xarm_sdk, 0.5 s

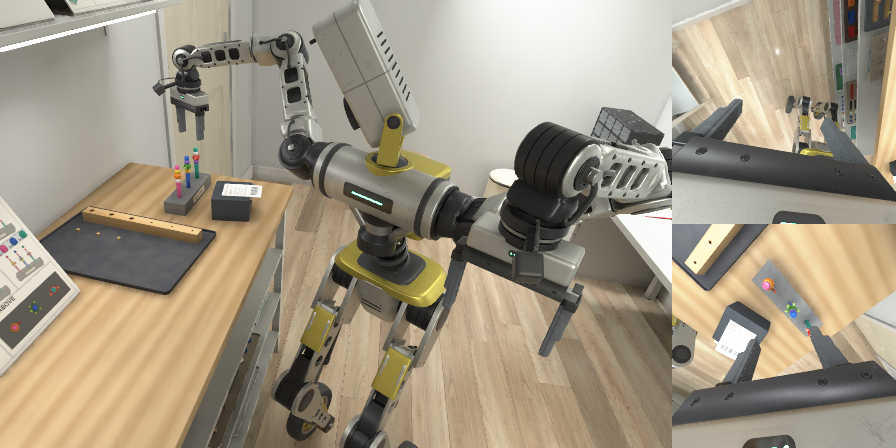R 23 -659 227, 0 -1 -100, -2 -100 0, 70. L 384 348 374, 0 0 -100, 0 -100 0, 110. Base. Camera 859 404 742, -72 -46 -52, -58 81 10
right.set_servo_cartesian([22.8, -658.9, 227.4, 179.7, -0.3, -1.1])
right.set_gripper_position(539)
left.set_servo_cartesian([383.9, 347.5, 374.4, 180.0, 0.0, 0.0])
left.set_gripper_position(850)
base.move(0.0, 0.0, 0.0)

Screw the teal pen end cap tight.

right.set_servo_cartesian([14.8, -660.3, 231.4, 180.1, 0.1, -2.6])
left.set_servo_cartesian([384.4, 347.7, 373.9, 180.0, 0.0, 0.0])
